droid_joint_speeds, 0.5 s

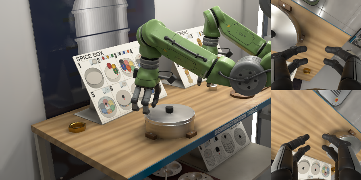R joints -24 -10 62 72 115 156 13, 477 -15 145, 12 8 -99, -58 82 0, 34, tips 18 -24 146, 18 25 146, -18 25 147, -18 -25 147. L joints 22 -30 85 63 125 141 38, 449 349 141, 13 5 -99, -43 90 -1, 43, tips 18 30 131, 18 -29 131, -18 -28 130, -18 29 130. Torso joints 748. Base. Camera -314 1084 562, 70 -64 -31, -69 -72 -6

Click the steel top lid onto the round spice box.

done
